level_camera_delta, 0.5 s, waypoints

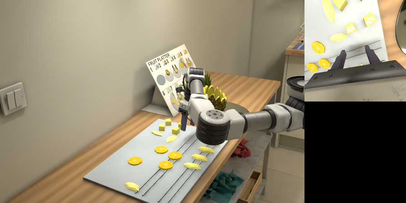R 127 648 1251, -12 99 3, 65 6 76, 58. Base. Camera 718, -2 39 92, 100 4 0

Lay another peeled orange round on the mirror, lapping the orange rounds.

R383515399504482495500 B500500500
